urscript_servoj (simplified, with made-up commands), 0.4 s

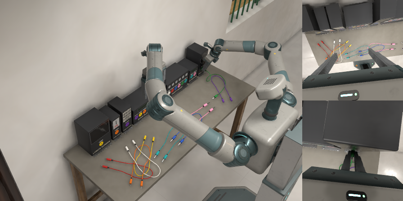R joints 103 56 -113 81 -90 61 -154, 739 -483 59, 33 -1 -94, 0 -100 1, 14. L joints 130 30 -110 81 -57 97 -133, 627 199 356, 0 0 -100, 0 -100 0, 128. Torso joints 627. Base. Camera -280 1228 1580, 48 -54 -69, -73 -68 2
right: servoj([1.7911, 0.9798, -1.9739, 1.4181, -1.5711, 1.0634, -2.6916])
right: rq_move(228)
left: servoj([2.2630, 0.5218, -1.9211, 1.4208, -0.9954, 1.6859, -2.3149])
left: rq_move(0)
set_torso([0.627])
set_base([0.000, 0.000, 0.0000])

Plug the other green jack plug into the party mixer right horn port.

right: servoj([1.7940, 0.9855, -1.9726, 1.4284, -1.5740, 1.0618, -2.6878])
right: rq_move(204)
left: servoj([2.2618, 0.5204, -1.9214, 1.4189, -0.9956, 1.6860, -2.3157])
set_base([0.000, 0.000, -0.0004])
